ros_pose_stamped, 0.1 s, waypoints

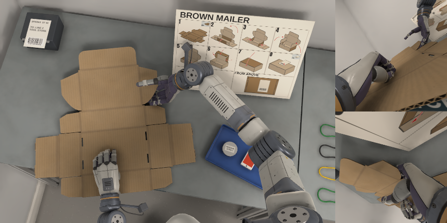R 633 -51 72, 20 97 -16, 3 -17 -99, 80, tips 15 -1 124, 21 94 125, 4 95 125, -13 97 122, -27 96 106. L 459 111 14, 81 -14 -56, -56 10 -83, 0, tips 14 -47 121, 21 -54 126, 3 -51 125, -13 -51 122, -28 -53 109. Camera 129 4 1245, 32 -9 -94, -29 -96 -1
right_pose: {position: {x: 0.6328, y: -0.0512, z: 0.0724}, orientation: {x: -0.759, y: 0.053, z: -0.088, w: 0.643}}
right_gripper: {position: 0.0802}
right_thumb: {thumb_x: 0.0149, thumb_y: -0.0007, thumb_z: 0.1241}
right_index: {index_x: 0.0207, index_y: 0.0943, index_z: 0.1254}
right_middle: {middle_x: 0.0040, middle_y: 0.0948, middle_z: 0.1253}
right_ring: {ring_x: -0.0127, ring_y: 0.0970, ring_z: 0.1218}
right_little: {little_x: -0.0273, little_y: 0.0961, little_z: 0.1065}
left_pose: {position: {x: 0.4586, y: 0.1108, z: 0.0136}, orientation: {x: -0.568, y: 0.678, z: -0.357, w: 0.300}}
left_gripper: {position: 0.0000}
left_thumb: {thumb_x: 0.0142, thumb_y: -0.0471, thumb_z: 0.1215}
left_index: {index_x: 0.0214, index_y: -0.0542, index_z: 0.1264}
left_middle: {middle_x: 0.0033, middle_y: -0.0512, middle_z: 0.1254}
left_ring: {ring_x: -0.0128, ring_y: -0.0507, ring_z: 0.1219}
left_little: {little_x: -0.0278, little_y: -0.0526, little_z: 0.1088}

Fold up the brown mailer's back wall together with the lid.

right_pose: {position: {x: 0.6337, y: -0.0512, z: 0.0729}, orientation: {x: -0.760, y: 0.054, z: -0.088, w: 0.641}}
right_gripper: {position: 0.0800}
right_thumb: {thumb_x: 0.0148, thumb_y: -0.0014, thumb_z: 0.1240}
right_index: {index_x: 0.0209, index_y: 0.0937, index_z: 0.1255}
right_middle: {middle_x: 0.0040, middle_y: 0.0945, middle_z: 0.1253}
right_ring: {ring_x: -0.0126, ring_y: 0.0936, ring_z: 0.1217}
right_little: {little_x: -0.0283, little_y: 0.0959, little_z: 0.1064}
left_pose: {position: {x: 0.4575, y: 0.1108, z: -0.0025}, orientation: {x: -0.568, y: 0.681, z: -0.354, w: 0.297}}
left_thumb: {thumb_x: 0.0182, thumb_y: -0.0723, thumb_z: 0.1063}
left_index: {index_x: 0.0196, index_y: -0.0331, index_z: 0.1166}
left_middle: {middle_x: 0.0044, middle_y: -0.0408, middle_z: 0.1207}
left_ring: {ring_x: -0.0128, ring_y: -0.0515, ring_z: 0.1218}
left_little: {little_x: -0.0277, little_y: -0.0525, little_z: 0.1088}
